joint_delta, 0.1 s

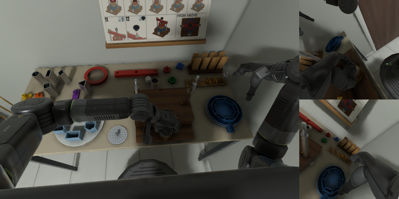R joints 14 21 28 128 31 -112 -8, 374 -386 222, 0 0 -100, 100 0 0, 96, tips 15 -12 123, 21 106 124, 4 106 125, -13 107 122, -28 104 102. L joints 55 19 -92 106 54 -51 -2, 279 -93 53, 1 1 -100, 0 100 1, 51, tips 15 -14 124, 24 -81 125, 6 -81 125, -10 -43 56, -22 -42 51. Torso joints 340. Base. Head -4 57. Camera 66 -7 657, 53 -4 -85, -8 -100 0

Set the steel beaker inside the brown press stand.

L500500500500500500500503t500502500i500498500m500498500r500501500l501500500 B500500500
